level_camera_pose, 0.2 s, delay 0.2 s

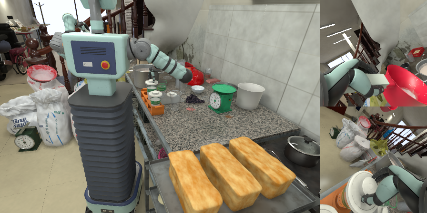R -51 506 1401, 0 100 0, -50 0 86, 43, tips 14 11 105, 19 67 106, 4 66 105. L -589 188 1620, 31 86 41, -2 44 -90, 27, tips 13 -18 104, 17 -57 105, 3 -58 105. Base. Camera 731, 1 47 88, 100 -3 0
R487627600500600500450500586043t500500500i500500500m500500500 L353547655531586541498544410027t500500500i500500500m500500500 B500500500

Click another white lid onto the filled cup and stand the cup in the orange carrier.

R487637600500600500450500586028t503533491i499477495m500489497 L353547655531586541498544410012t502481495i499512496m500505498
